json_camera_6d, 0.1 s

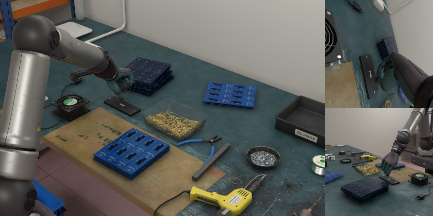R -127 -35 1554, 37 79 49, 5 -54 84, 0, tips 17 40 106, 20 50 107, 7 44 68, -10 41 60, -21 40 55. Base. Camera 821, -1 -85 -53
{"arm": {"position": [-0.127, -0.035, 1.554], "rotation": [-0.929, 0.283, 0.239, 0.052, -0.538, 0.841], "gripper": 0.000, "thumb": [0.017, 0.040, 0.106], "index": [0.020, 0.050, 0.107], "middle": [0.007, 0.044, 0.068], "ring": [-0.010, 0.041, 0.060], "little": [-0.021, 0.040, 0.055]}, "base": [0.000, 0.000, 0.000]}

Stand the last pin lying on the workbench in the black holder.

{"arm": {"position": [-0.107, -0.016, 1.530], "rotation": [-0.853, 0.441, 0.279, 0.003, -0.531, 0.847], "gripper": 0.000, "thumb": [0.018, 0.043, 0.105], "index": [0.020, 0.047, 0.106], "middle": [0.007, 0.044, 0.068], "ring": [-0.010, 0.041, 0.060], "little": [-0.021, 0.040, 0.055]}, "base": [0.000, 0.000, 0.000]}
